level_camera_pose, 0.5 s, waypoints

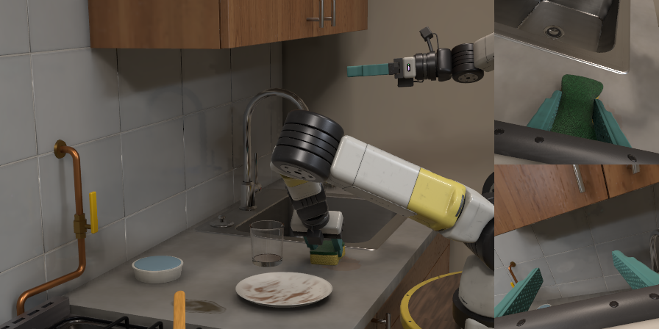R 257 170 1987, -97 7 23, 24 8 97, 110. L 178 580 1871, 24 71 66, 94 0 -33, 49. Camera 603, 0 19 98, 100 2 0
R564542747403507523524508597110 L544645718524571566594500467049

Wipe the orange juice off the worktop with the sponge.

L545630720523572566594500467046
